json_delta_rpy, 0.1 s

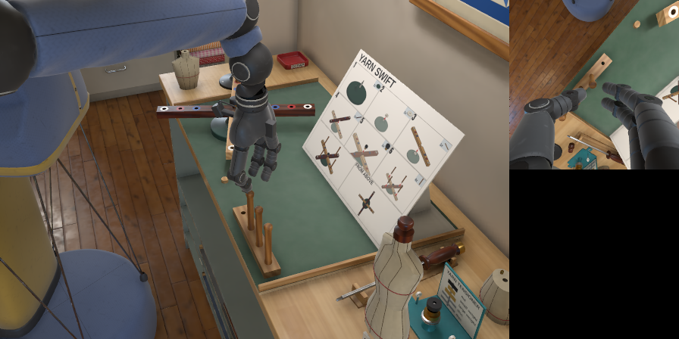R 670 -294 173, -1 6 -100, 47 88 5, 26, tips 0 -25 177, 15 23 178, -15 24 179. Camera 759 -1193 862, -8 80 -60, 100 8 -2

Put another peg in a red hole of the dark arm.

{"arm": {"position": {"x": 0.1, "y": -0.9, "z": -2.5}, "rotation": {"roll": 0.5, "pitch": 0.2, "yaw": 0.0}}}
